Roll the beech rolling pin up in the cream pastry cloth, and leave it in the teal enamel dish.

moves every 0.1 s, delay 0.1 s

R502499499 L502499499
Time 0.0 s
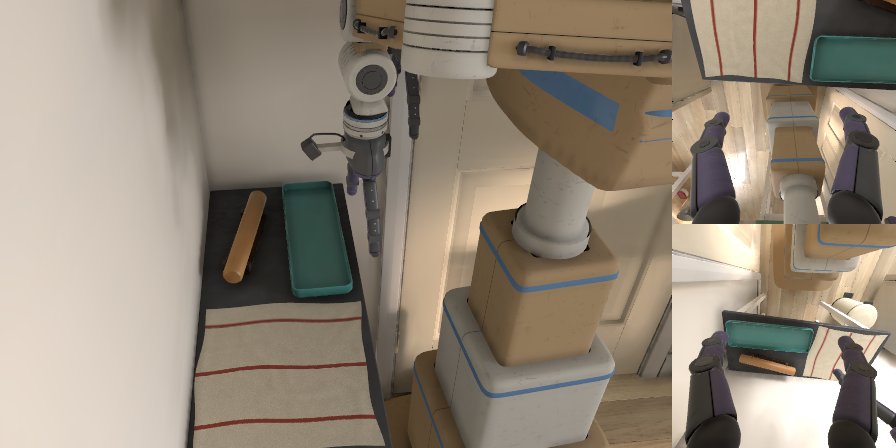C539 R526633495500600500520500402126t500426646i500574647e502543537 L509648441500600500480500598126t500575646i500426647e528558396

B500504499
B499513496
R502498498 B498525492
L502498496 B497537489
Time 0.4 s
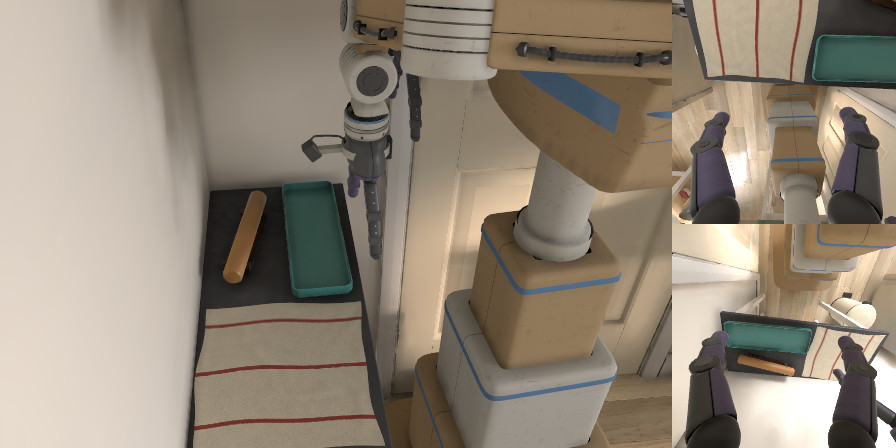C539 R528633491500600499518499402126t500426646i500574647e505543531 L510648438500600499481501598126t500575646i500426647e528558391

B496547486
B496553483
B496558482
B496559482
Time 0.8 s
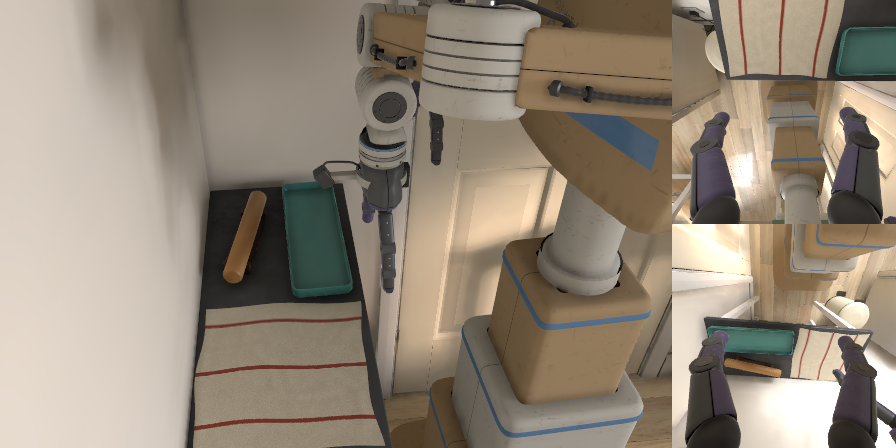C539 R536632471500600500514500401126t500426646i500574647e514543514 L515648418500600500486500599126t500575646i500426647e531558372

B496556483
B496552484
B497546486
B497535490
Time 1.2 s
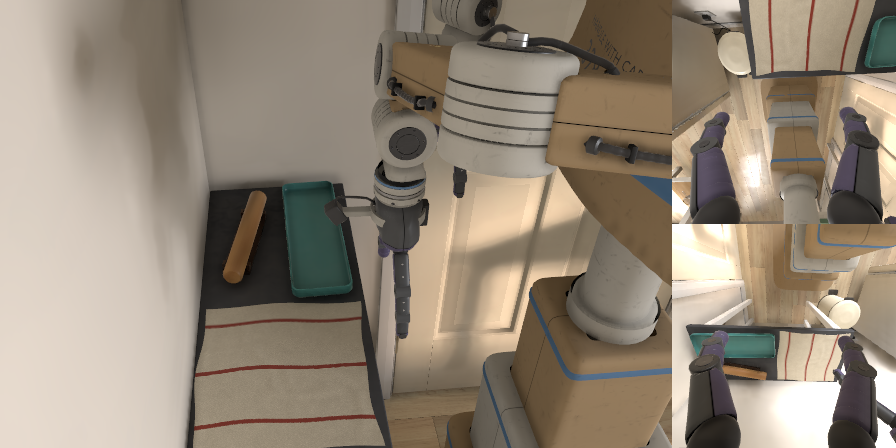C539 R542632451500600500509500400126t500426646i500574647e522543496 L518648400500600500491500600126t500575646i500426647e532558354

B498523493
B499510497
L501499504
hold
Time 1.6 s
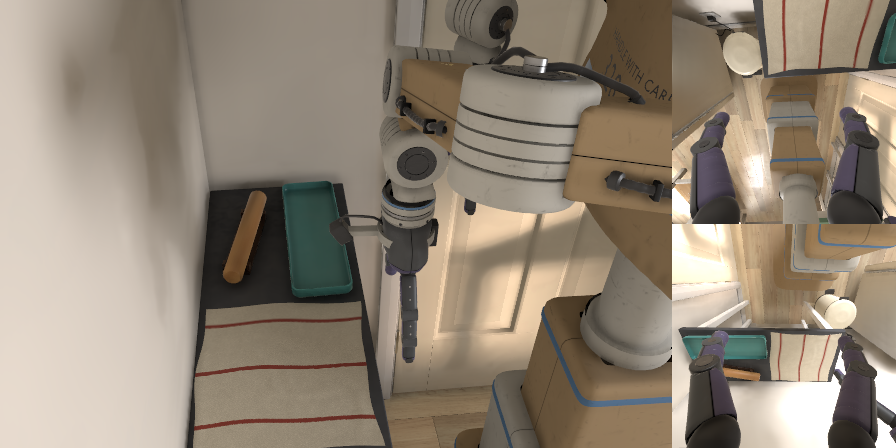C539 R543632446500600500508500400126t500426646i500574647e524543492 L519648395500600500492500600126t500575646i500426647e533558349

hold
hold
hold
hold
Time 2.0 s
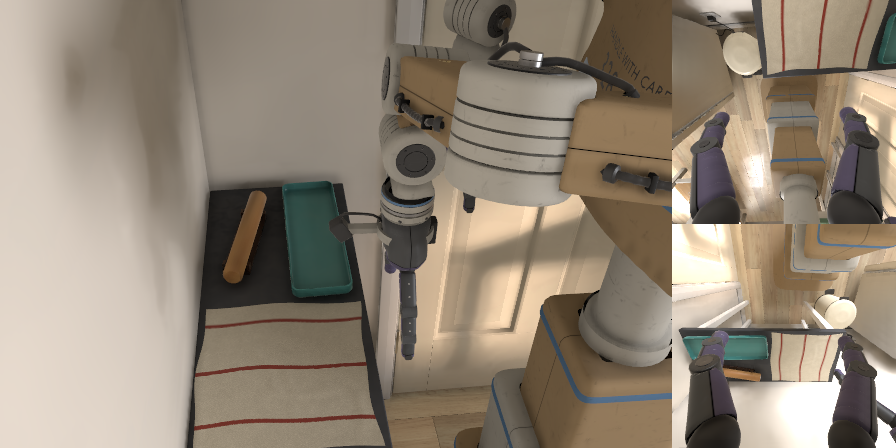C539 R543632446500600500508500400126t500426646i500574647e524543491 L519648395500600500492500600126t500575646i500426647e533558349

hold
hold
R501500500
R502502499e499508502
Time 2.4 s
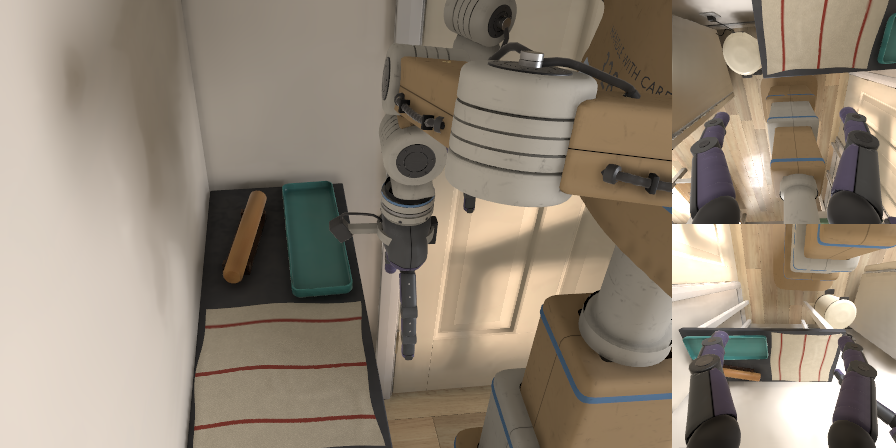C539 R543633447500600500508500400126t500426646i500574647e524543491 L519648396500600500492500600126t500575646i500426647e533558349

R502504499e499512502
R502505499e499514502 L501498499e500503499
R501507499e499515502 Le500503499
R501510499e499517502 L502498499e501504499
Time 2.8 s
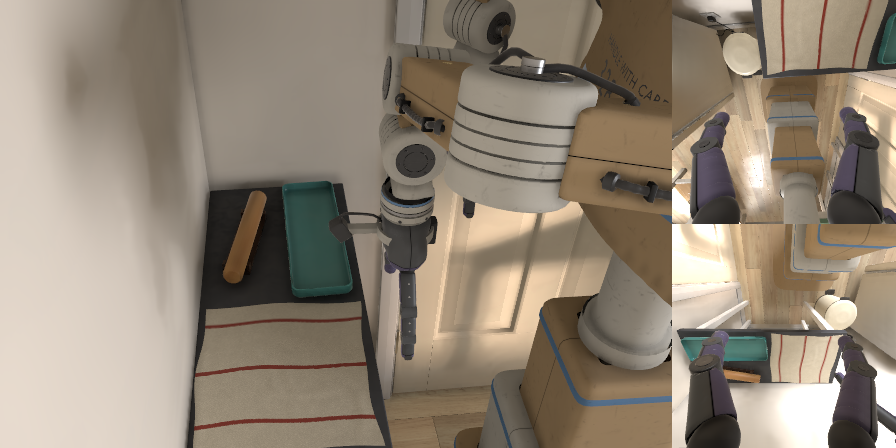C539 R543636447500600500508500400126t500426646i500574647e524549491 L519648396500600500492500600126t500575646i500426647e533559348

R502512499e499519501 Le501504499
R502513499e499520501 Le501505499
R501514499e499521502 Le501506499
R501517499e499524502 Le501507499
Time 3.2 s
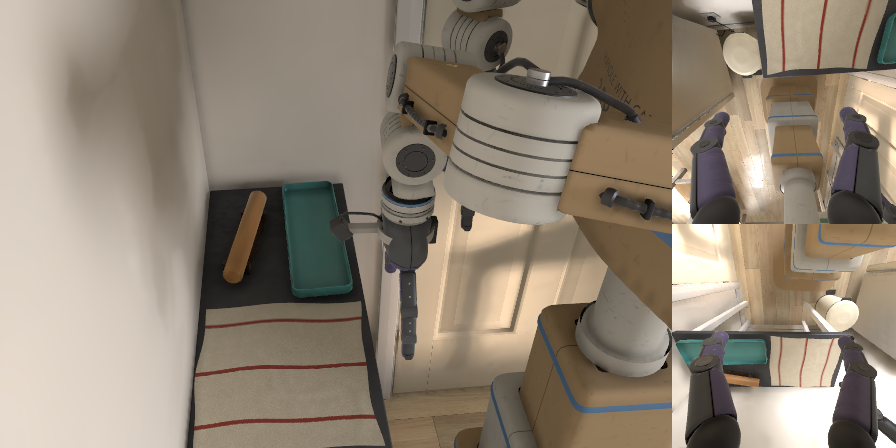C539 R543642446500600500508500400126t500426646i500574647e523558492 L519648396500600500492500600126t500575646i500426647e533561348

R501518500e499524501 L501498499e502507499
R502518500e499525501 Le502508500
R502519499e499526501 Le502508500
R501521499e499526501 Le503508500
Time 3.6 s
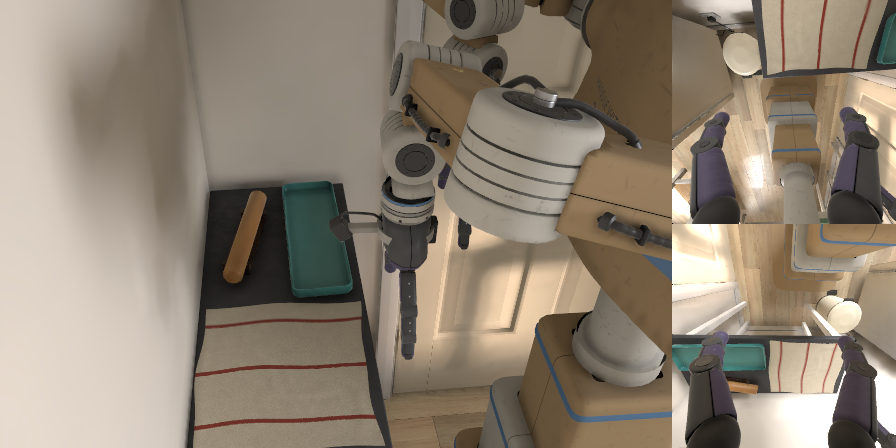C539 R543651447500600500508500400126t500426646i500574647e523569492 L519648396500600500492500600126t500575646i500426647e534564347

R501521499e499526501 Le503508500
R502520499e499525501 Le503508501
R502521499e499524500 Le503508501
R501520499e499522500 Le503508501
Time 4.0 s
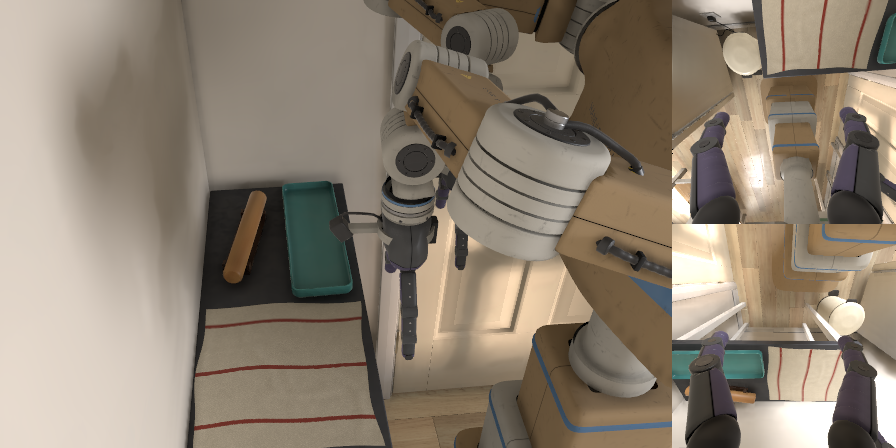C539 R543660446500600500508500400126t500426646i500574647e522577492 L519648396500600500492500600126t500575646i500426647e535567347

R501519500e499521501 Le504507501
R502520500e499522501 Le505506502
R502519499e499521501 Le506505502
R501517499e500520501 Le506505502
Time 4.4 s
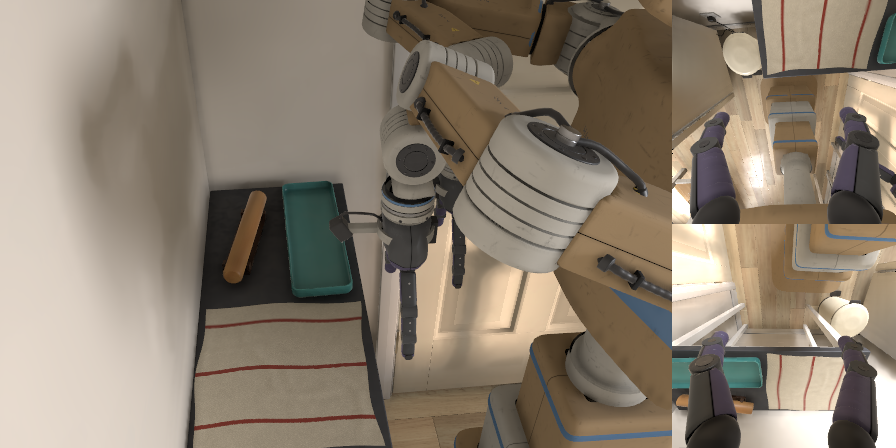C539 R543671447500600500508500400126t500426646i500574647e522589491 L519648396500600500492500600126t500575646i500426647e537570347

R501515499e500518502 Le506506502
R501514500e500517502 Le506506502
R501513500e500515501 Le506506503
R501511499e500513501 L501500499e505504503
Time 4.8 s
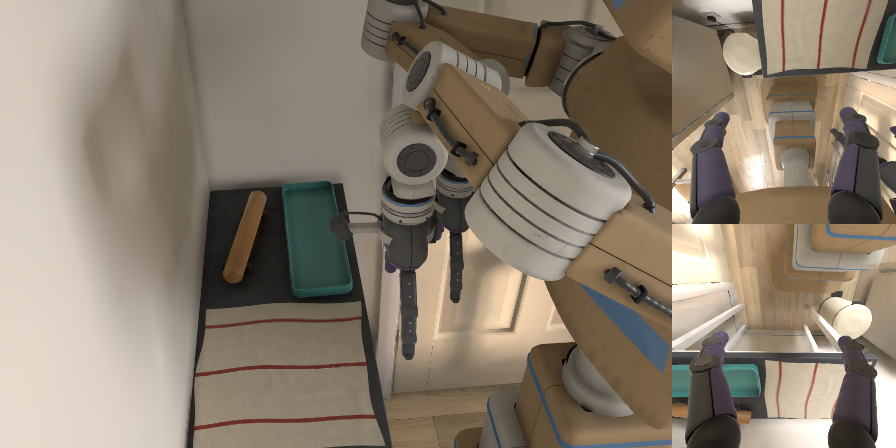C539 R543677447500600500508500400126t500426646i500574647e522596491 L519648396500600500492500600126t500575646i500426647e540572347

R502509499e500511501 Le504503502
R502507499
R501505499e500507501 Le501503502
R501503500
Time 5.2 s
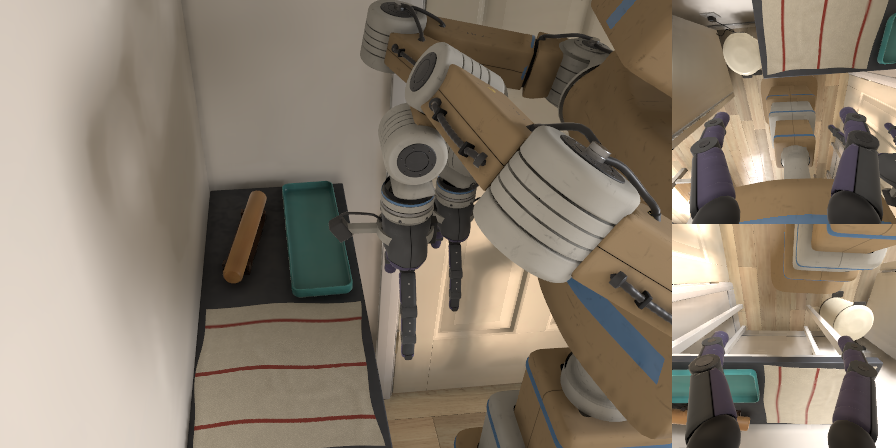C539 R543681446500600500508500400126t500426646i500574647e522599491 L519648396500600500492500600126t500575646i500426647e541573348

hold
hold
hold
R494500503500496501500t500504500i500496500e502496507 L500503498501496500500t500496500i500505500e501500499
R486500509501492502500t500512500i500488500e505490515 L499506497501491499500t500488500i500512500e501500496
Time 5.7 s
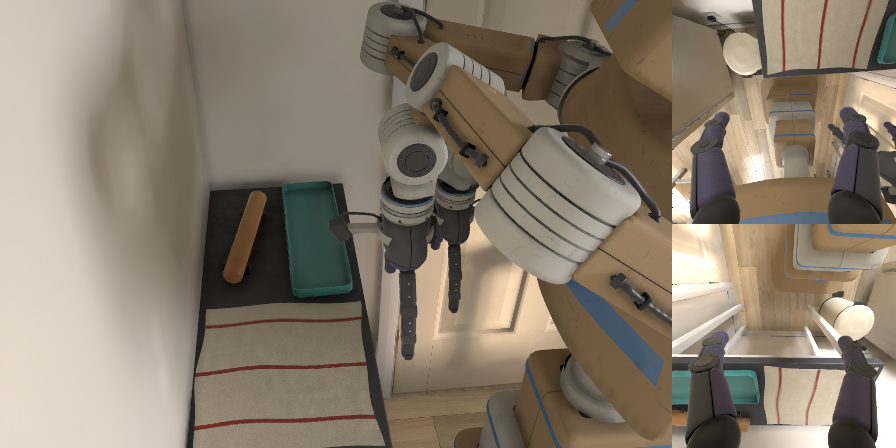C539 R543681447500600500509500400126t500426646i500573647e522599492 L519648396500600500491500600126t500574646i500426647e542573347

R478499514501489502500t500512500e508486521 L498508495502487498500t500488500i500512500e499501494
R471499518501485503500t500510499i500490499e510484524 L496511494503484498500t500490500i500511500e498501491
R467500520501483504500t500507500i500489500e511484524 L495513493503482498500t500493500i500511500e498501490
R468500520501484504500t500505500i500489500e511485521 L496513493503481498500t500495500i500511500e498502490
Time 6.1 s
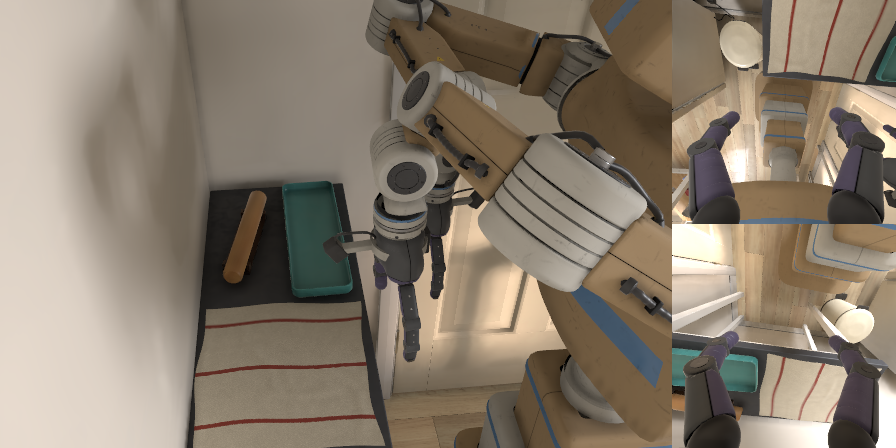C539 R531682454496600501528502404102t500440646i500559647e526592502 L517653394503600503470498595102t500560646i500441647e542573344

R469499520501484504500t500505500i500488500e511486518 L496512493503482498500t500495500i500511500
R469499520501483504500t500506500i500489500e510492517 L496512493503482498500t500494500i500511500
R467499520501483504500t500507500i500488500e508500516 L496513493503481498500t500493500i500511500
R467500520501483504500t500508500i500488500e507503516 L496513493503482498500t500492500i500511500
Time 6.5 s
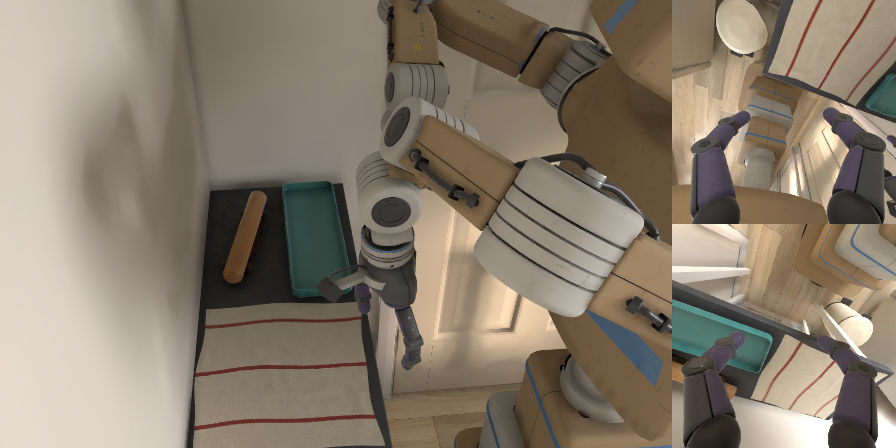C539 R516682463491600500551505414081t500448646i500545647e530589510 L515659391505600508444496583081t500553646i500455647e539577338

R468500520501483505500t500508500i500495500e506507516 L496512493502482498500t500492500i500512500
R468499521502483505500t500508500i500495500e505510515 L496512493502481498500t500492500i500511500
R469499521502483504500t500508500e504508511 L496512493503482499500t500492500i500505500
R469500520501483504500t500505500i500497500e504505509 L496513493503482498500t500491500i500504500
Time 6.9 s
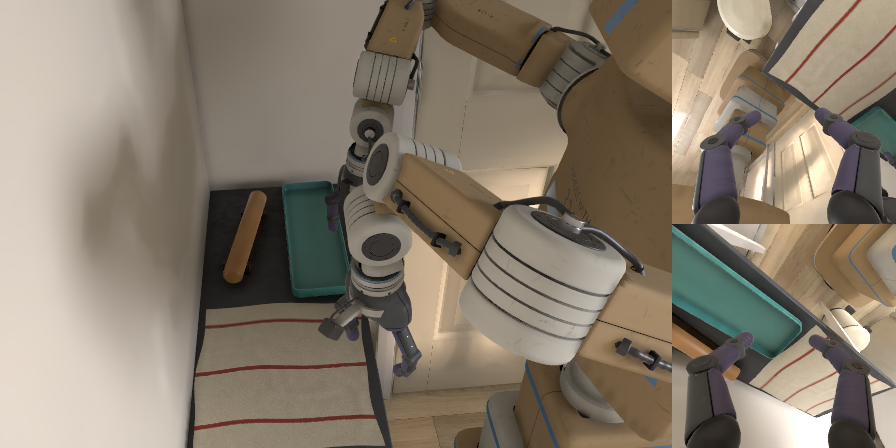C539 R501683472486599499571509430062t500458646i500537647e533592517 L512665389505599513423495564057t500542646i500468647e537583332

R468500520501483505500t500506499i500489498 L496513493503482498500t500489500
R468499520501484505500t500504500i500499500 L496512494503482498500t500495499i500511498
R468499520502483505500t500507499i500492498 L496512493502481498500t500496500i500501500
R468500520502483504500t500501500i500504500 L496513492502481498500t500497500
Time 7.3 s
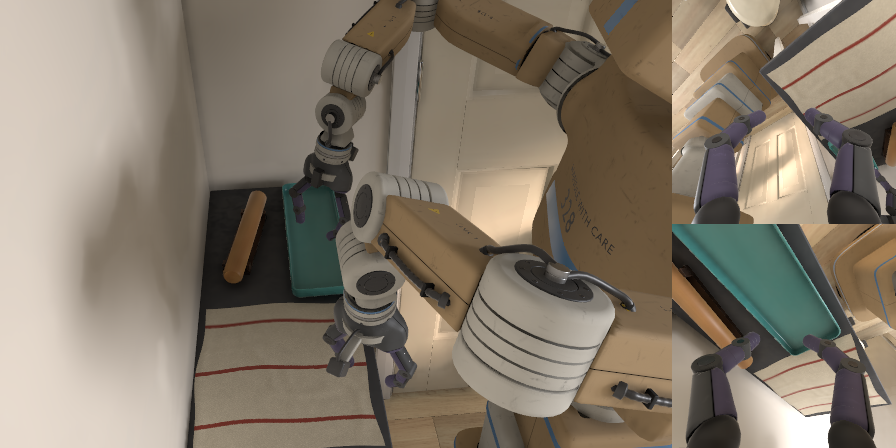C539 R486683482481598495585514450049t500465646i500531646e535593520 L510671386504598519408496539041t500532646i500475646e535590327

R468500520501484504500 L497513493503482498500
R468499519501484505500i500505501 L496512494503482498500i500498500
R468499520501483505500 L496512493503482499500
R469499519501483505500e491510490 L497512493502483499500
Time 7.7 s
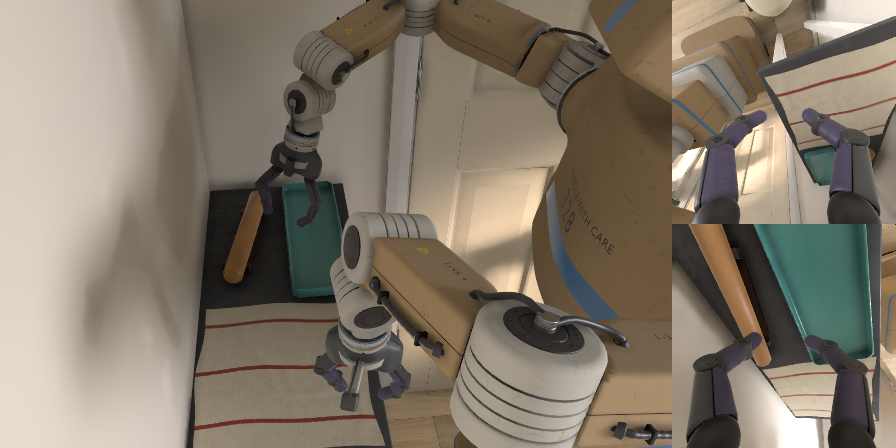C539 R471684491477597491594520473051t500465646i500533646e533596519 L507677384501597523401498512041t500529646i500471647e535596321

R475499515501487504500e491512490 L498509494502486498500
R483499511501491503500e492512491 L498506496502489499500
R492498504501495502500e495507494 L499503498501494500500
R499498500
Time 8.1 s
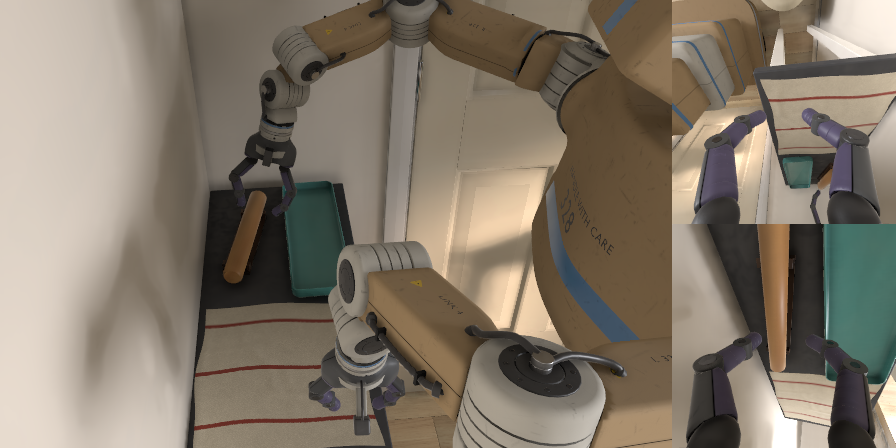C539 R461684497475596488597524490052t500465646i500534646e530599516 L506682382498597526400500492042t500529646i500471647e535600319

L502499499
hold
hold
hold
R503498498 L502498499
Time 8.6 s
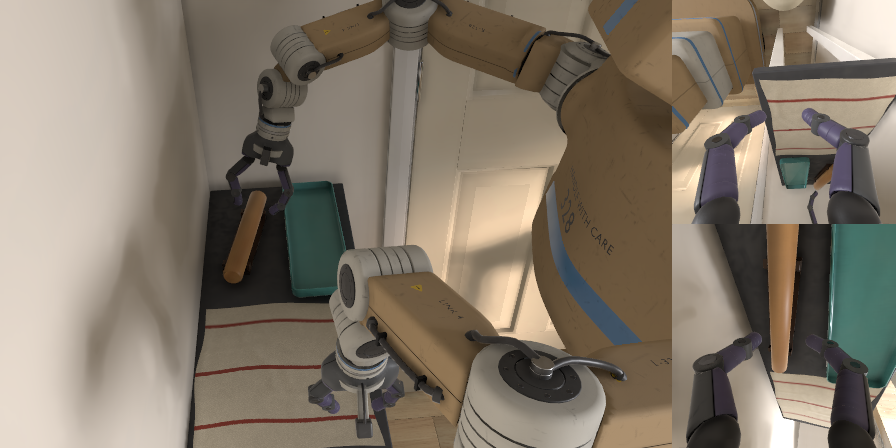C539 R460684497475596488597524491052t500465646i500534646e530599516 L506682382498597526400500492042t500529646i500471647e535600319

L503498498
R503497498 L502498498
hold
hold
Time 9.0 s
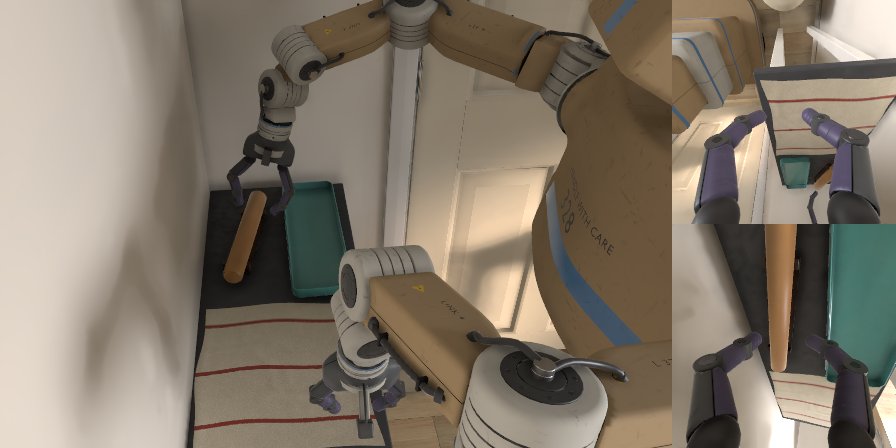C539 R461684497475596488597524491052t500465646i500534646e531599517 L506681381498597526400500492042t500529646i500471647e535600318

R501500499
R498505500
R494512501
R492518501
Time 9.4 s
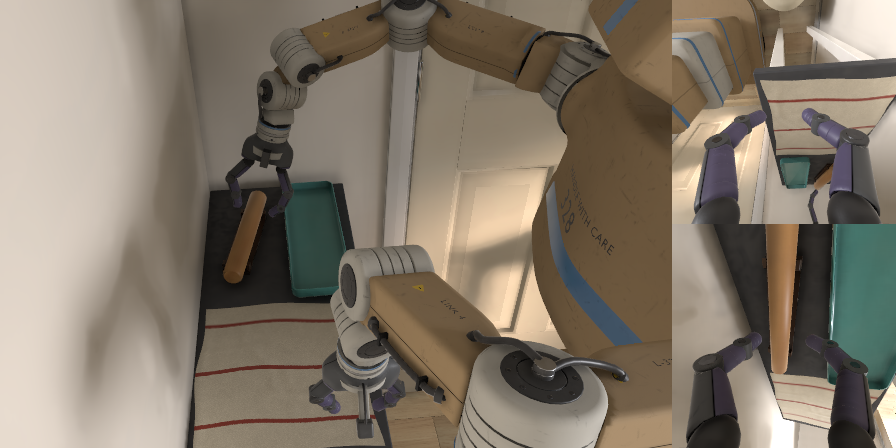C539 R459687497475596488597524491052t500465646i500534646e529601515 L506681381498597526400500492042t500529646i500471647e535600318

R492521500
R494520499
R496517498
R498512497
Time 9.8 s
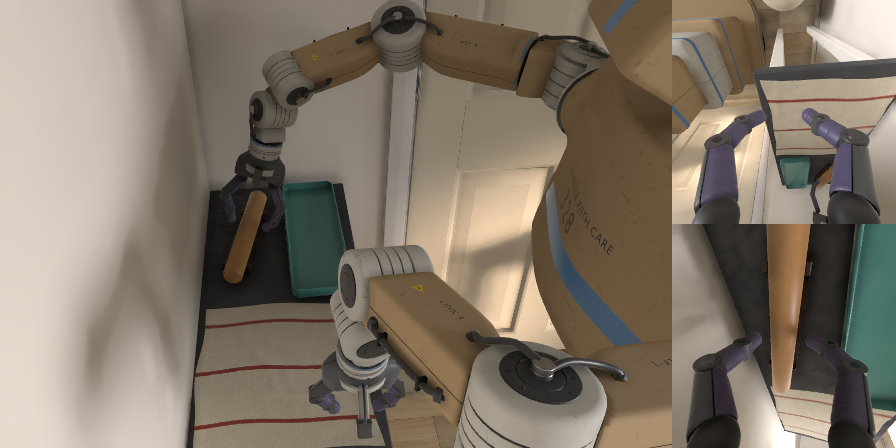C539 R456695497475596488597524491052t500465646i500534646e527607511 L506681381498597526400500492042t500529646i500471647e535600318

R499508498
hold
R501499499
R502498499
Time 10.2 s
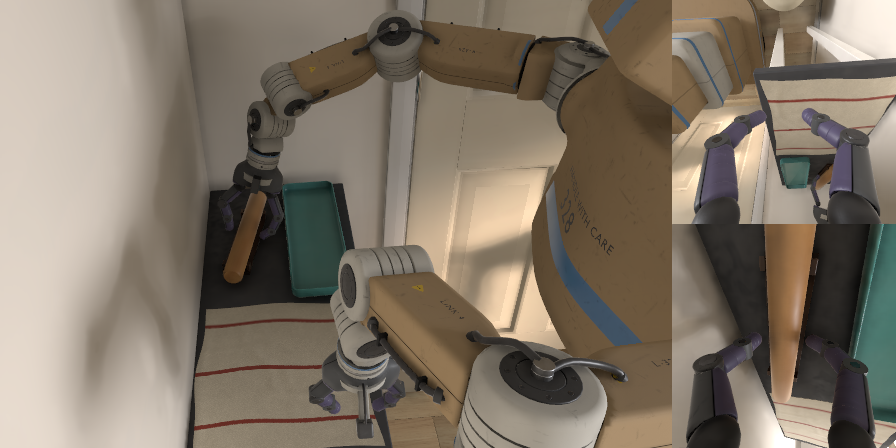C539 R455699497475596488597524491052t500465646i500534646e525610508 L506681381498597526400500492042t500529646i500471647e535600318

Rt500506500i500494500
Rt500512500i500488500
Rt500512500i500488500
hold
Rt500506498i500490497
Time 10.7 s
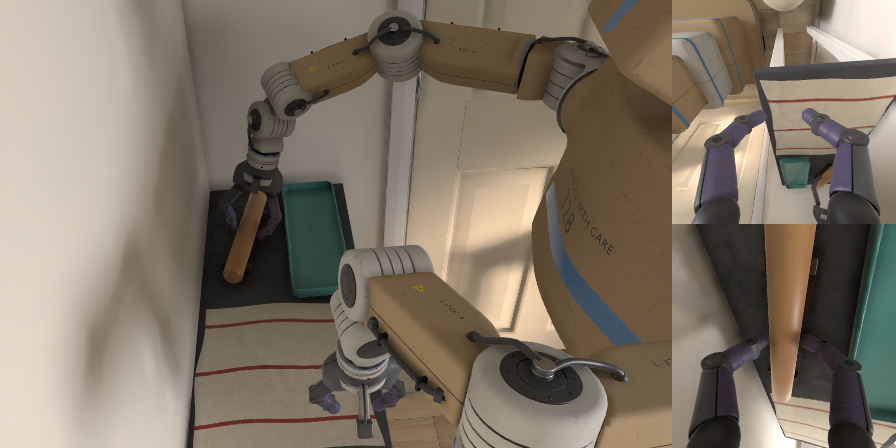C539 R455699497475596488597524491032t500476646i500525647e525610508 L506681381498597526400500492042t500529646i500471647e535600318

Rt500515494i500476490
Rt500524489i500464482
hold
Rt500524489i500463482
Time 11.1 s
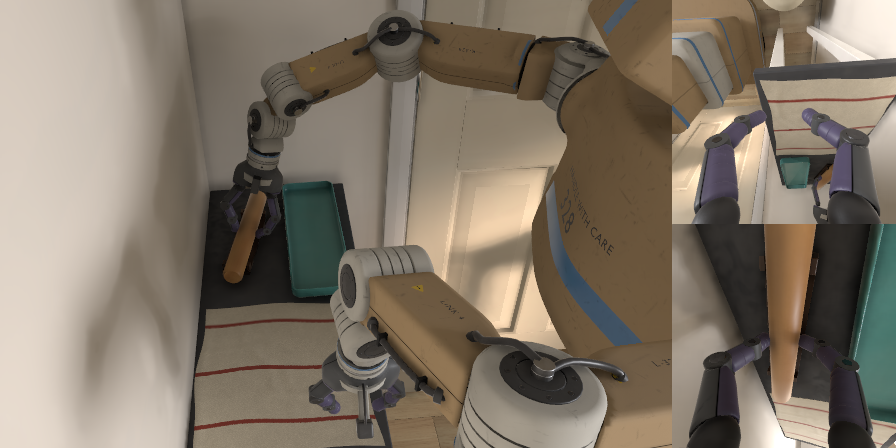C539 R455699497475596488597524491029t500478645i500523646e525610508 L506681381498597526400500492042t500529646i500471647e535600318

Rt500524490
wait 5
R502497500
hold
hold
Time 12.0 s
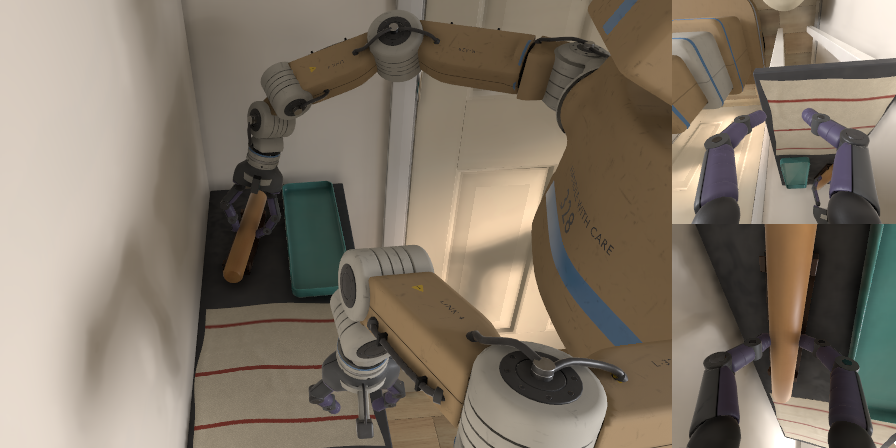C539 R455699497475596488597524491029t500478645i500523646e525610508 L506681381498597526400500492042t500529646i500471647e535600318

hold
R504489499
R506479498
R509471492500499500500
R512468485500498499500
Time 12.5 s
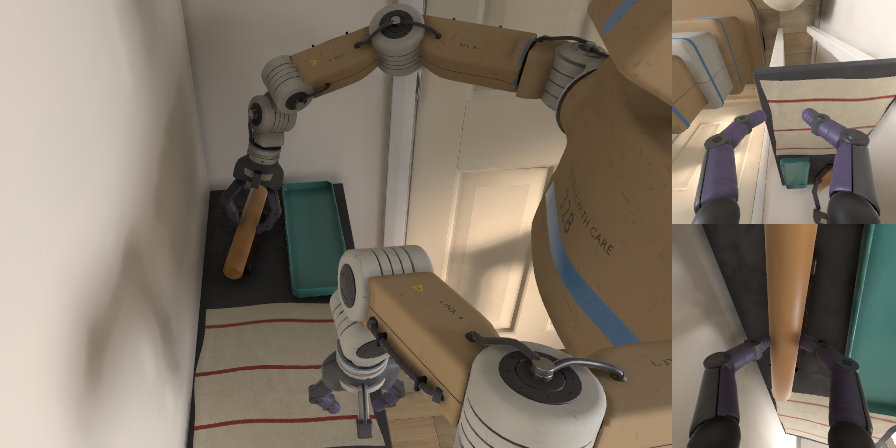C539 R456695497475596488597524491029t500478645i500523646e526607510 L506681381498597526400500492042t500529646i500471647e535600318

R515478471500497497500
R517491459500497496500
R517498453500497495500
R517499453500497495500
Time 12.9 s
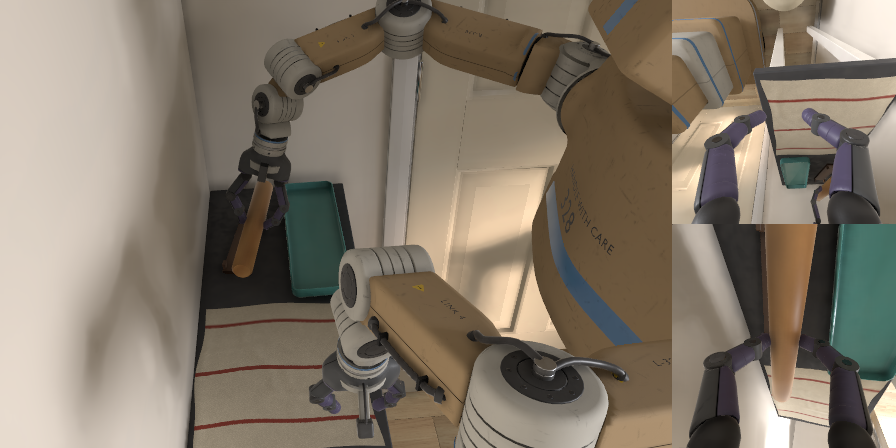C539 R462687482479597487598521495029t500478645i500523646e526601508 L506681381498597526400500492042t500529646i500471647e535600318

R517499454500496496500
R518499453500496496500
R517499454500496496500
R517500454500496496500
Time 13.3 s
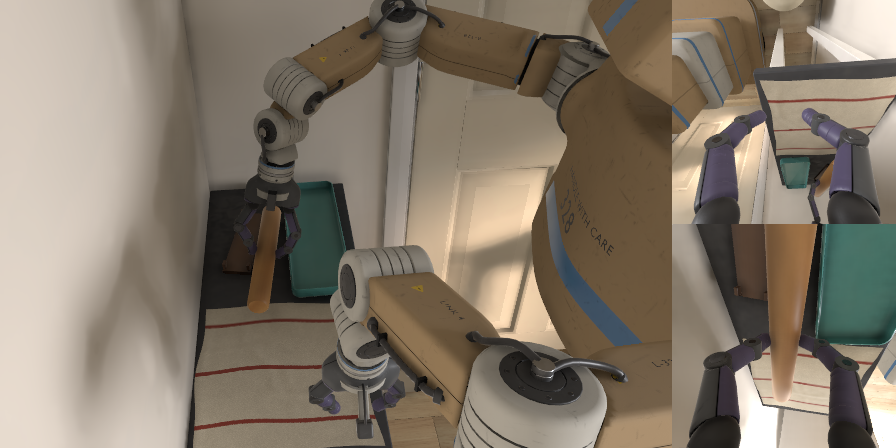C539 R469687462486598487599514500028t500478645i500523646e523600498 L506681381498597526400500492042t500529646i500471647e535600318

R518500453499496496500
R517500454499497496500
R516501453500497496500
R514503454500496496500
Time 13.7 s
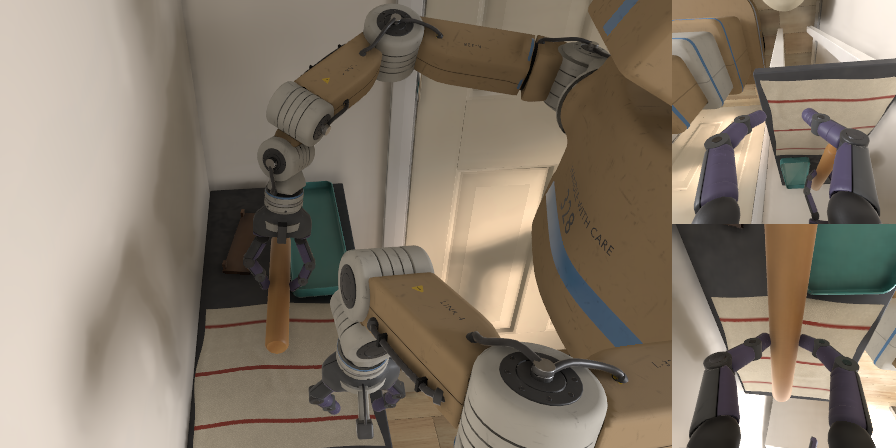C539 R477688441493599486599508506028t500478645i500523646e520602483 L506681381498597526400500492042t500529646i500471647e535600318

R511509455
R509514457
R506512466
R504509476
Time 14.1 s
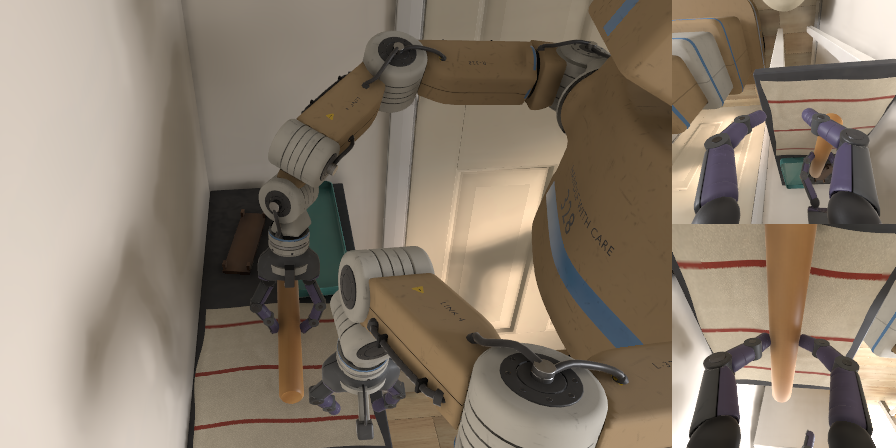C539 R481693422496599486599505509028t500478645i500523646e521607467 L506681381498597526400500492042t500529646i500471647e535600318

R502504489
R502500498
hold
hold
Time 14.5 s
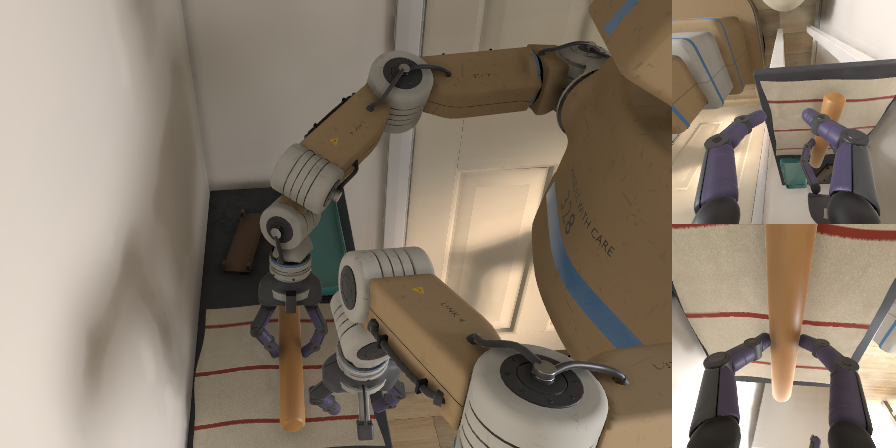C539 R481696417496599486599505509028t500478645i500523646e522608463 L506681381498597526400500492042t500529646i500471647e535600318

hold
hold
R501499502
hold
R502499502
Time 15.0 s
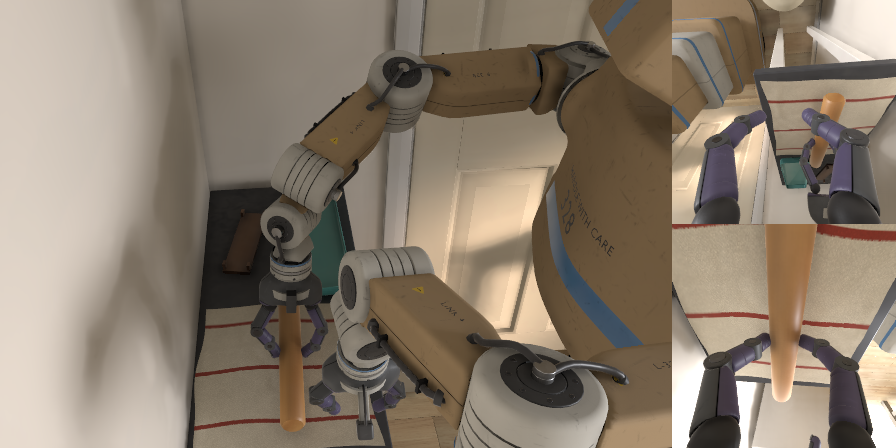C539 R481696417496599486599506509028t500478645i500523646e522608464 L506681381498597526400500492042t500529646i500471647e535600318

hold
hold
R501502503
R500507504
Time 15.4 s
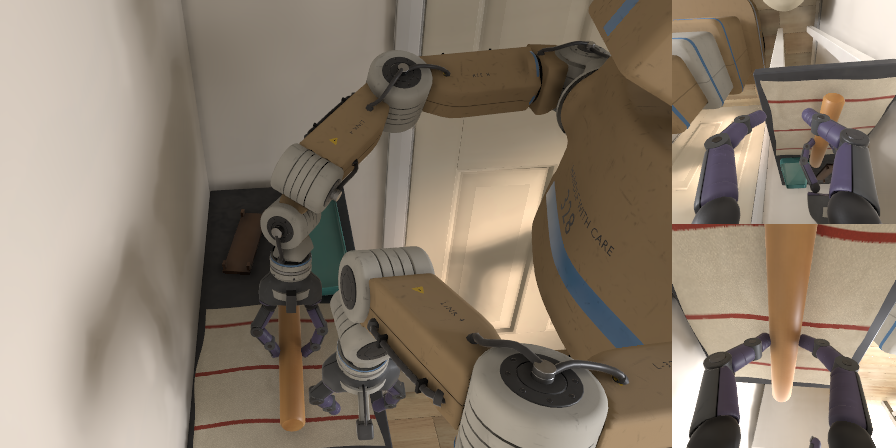C539 R481696418496599486599506509028t500478645i500523646e522609464 L506681381498597526400500492042t500529646i500471647e535600318

R499508504
R500507503
R501505503
R502503502t500518494i500471488 L502499501
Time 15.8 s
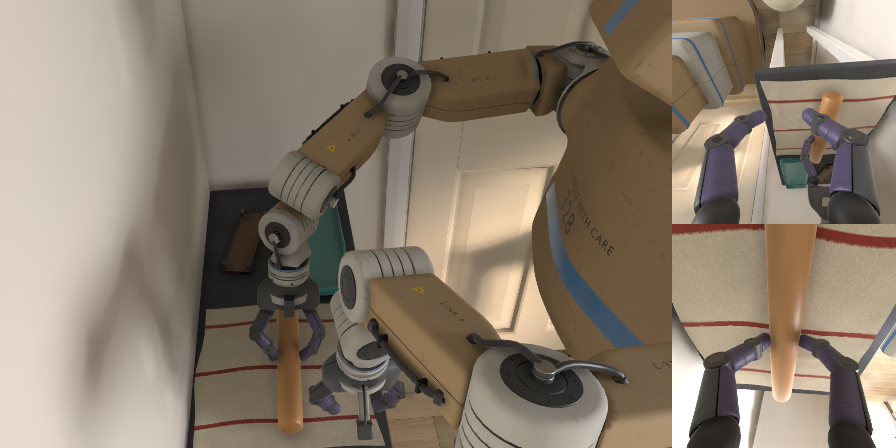C539 R480700419496599486599505509028t500478645i500523646e522612464 L506681381498597526400500492042t500529646i500471647e535600318

R502501501t500506498i500490497 L502501504
R502498501t500499500i500501500 L501505508
R502491501t500497500i500503500 L500509512
R503483502t500500499i500501500 L500512515
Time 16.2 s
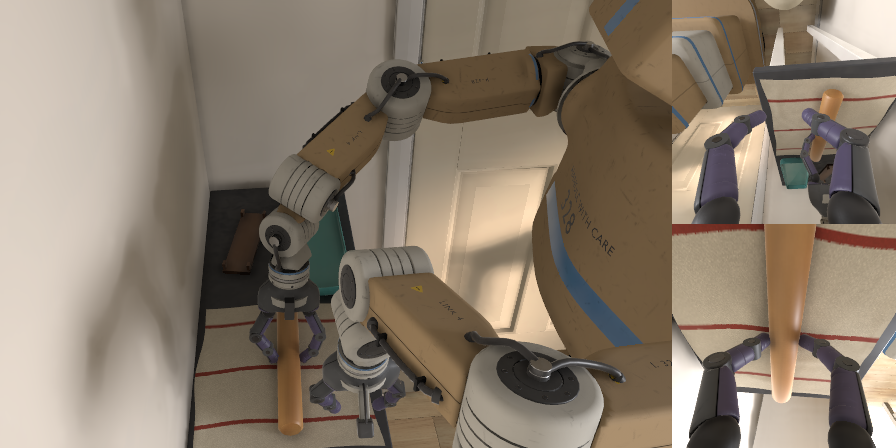C539 R480701419496599486599506509032t500476645i500525646e522611464 L506683383498597526400500492042t500529646i500471647e534602321

R509477508499500499500t500498500i500502500e497483515 L500513516
R515476517498500498500t500496500i500503500e496480530 L500513516
R525486528496500498500t500496501 L500513516
R533497537495500497500t500497501 L500513516500499500500
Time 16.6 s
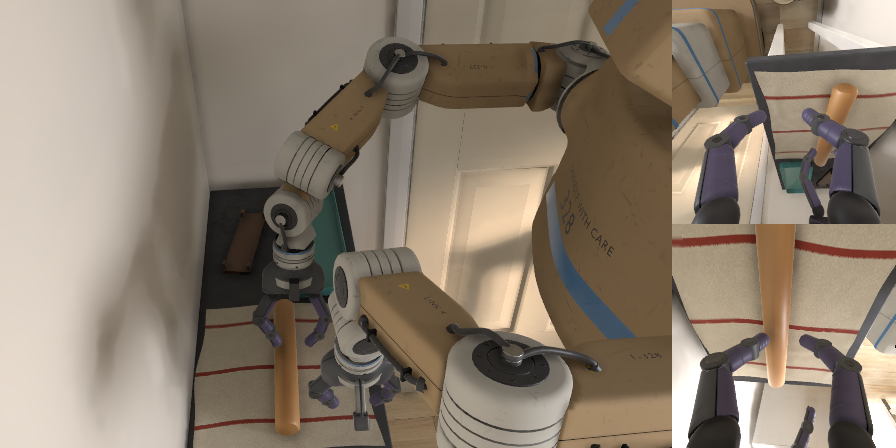C539 R484692424496599484600505509038t500473645i500527646e520604478 L505690390498597526400500492042t500529646i500471647e532606328

R537504541494500496500 L500514514
R536507539494500496500i500501500 L500515510
R526513527496500496500 L501516506
R515520515498499497500 L501515502
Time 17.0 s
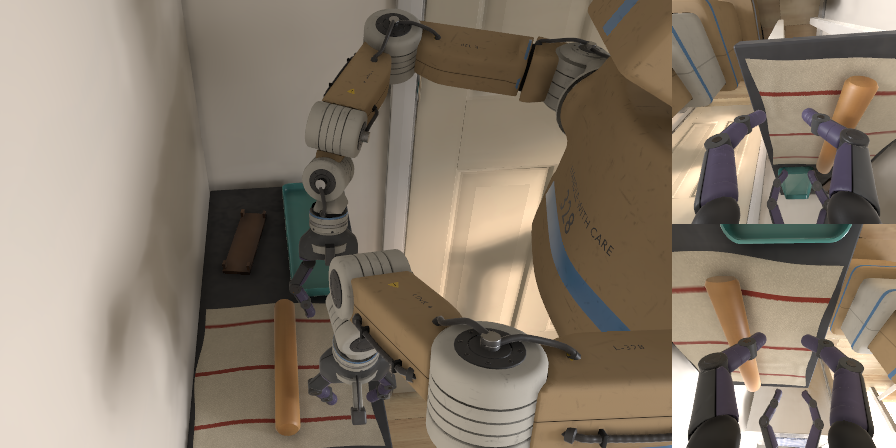C539 R499694440500597475600502508041t500471646i500529646e523607503 L505697396498597526400500491042t500529646i500471647e531611333

R507520506 L501513499
R503514501 L501508499
R502507500 L501504499
hold
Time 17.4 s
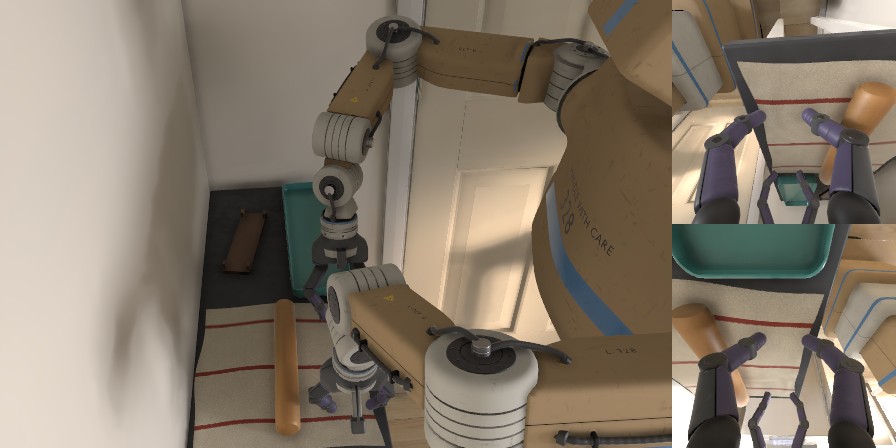C539 R501702443502597474600500509041t500471646i500529646e524612504 L505702396498597526400500491042t500529646i500471647e531614334

hold
hold
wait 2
R500498498
hold
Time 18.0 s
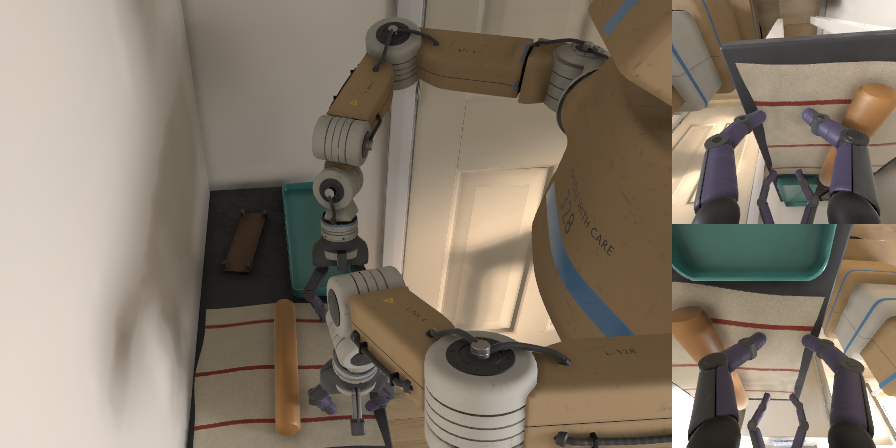C539 R501702443502597474600500509041t500471646i500529646e524612504 L505702396498597526400500491042t500529646i500471647e531614334

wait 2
R502499499
R501500499 L502500500
R501500499
R501500499 L501500500
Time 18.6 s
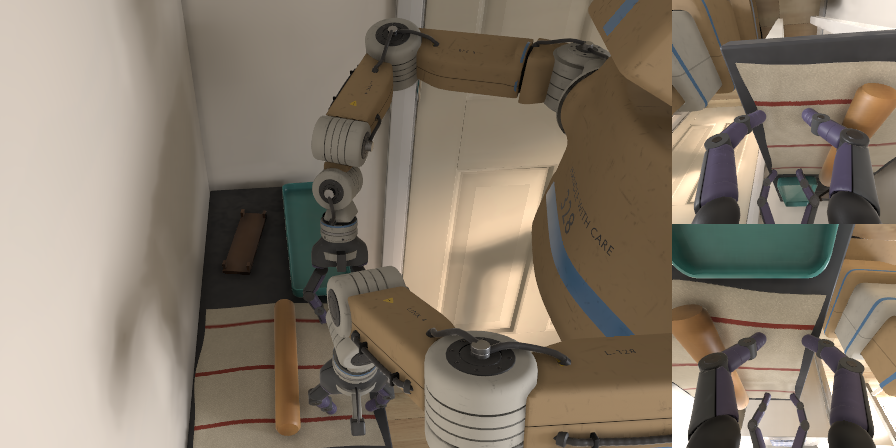C539 R501703442502597474600500509041t500471646i500529646e524612503 L505703396498597526400500491042t500529646i500471647e531614334

R502500499 L501501500
R502500499
R500500499t500505500i500496500 L501500500t500495500i500505500
R499499499 L500499499
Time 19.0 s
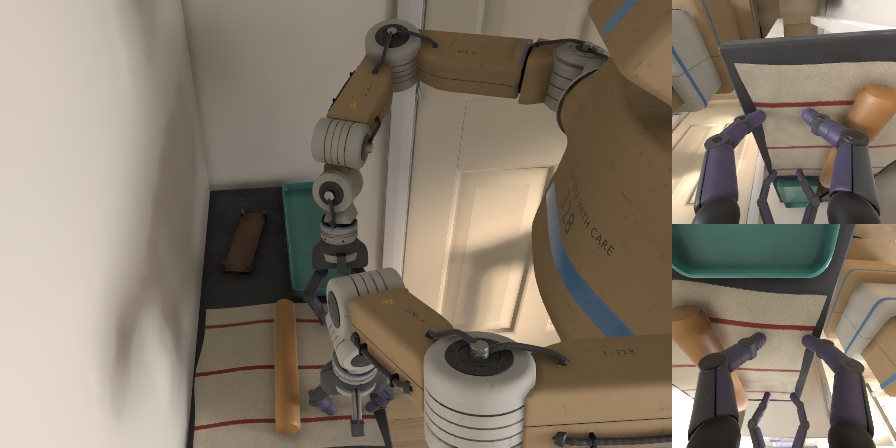C539 R501703442502597474600500509041t500471646i500529646e523612503 L505703396498597526400500491041t500529646i500471647e531615335

R499499500t500505500i500496500 L499499499t500495500i500505500
R498498500t500505500i500496500 L498499499t500495500i500505500
R498498499t500505500i500496500 L498499499t500495500i500505500
R498499499t500505500i500496500 L498498499t500495500i500505500
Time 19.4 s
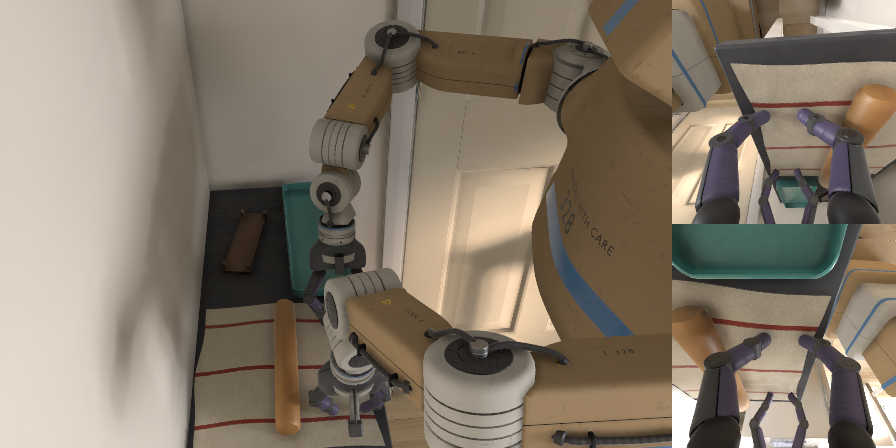C539 R500703442502597474600500509029t500478646i500524646e523612502 L504704396498597526400500491028t500522646i500477647e531615335

R498499499t500505500i500496500 L498498499t500495500i500505500
R499498499t500505500i500496500 L498499499t500495500i500505500
R499498499t500505500i500496500 L498499499t500495500i500505500
R498499499t500505500i500496500 L499498499t500495500i500505500
